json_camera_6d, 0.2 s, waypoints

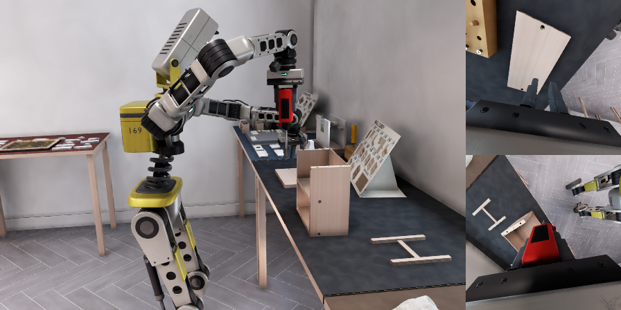R 170 -153 1325, 4 97 25, -96 -3 28, 42. L 261 7 1932, -5 86 52, -97 8 -23, 22. Base. Camera 1432, -3 -97 -25
{"right": {"position": [0.170, -0.153, 1.325], "rotation": [-0.278, 0.250, -0.927, -0.960, -0.028, 0.280], "gripper": 0.042}, "left": {"position": [0.261, 0.007, 1.932], "rotation": [0.237, 0.511, -0.826, -0.970, 0.085, -0.226], "gripper": 0.022}, "base": [0.000, 0.000, 0.000]}

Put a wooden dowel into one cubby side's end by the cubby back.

{"right": {"position": [0.170, -0.154, 1.325], "rotation": [-0.278, 0.250, -0.927, -0.960, -0.028, 0.280], "gripper": 0.032}, "left": {"position": [0.261, 0.008, 1.932], "rotation": [0.238, 0.512, -0.825, -0.970, 0.086, -0.226], "gripper": 0.022}, "base": [0.018, 0.000, -0.020]}
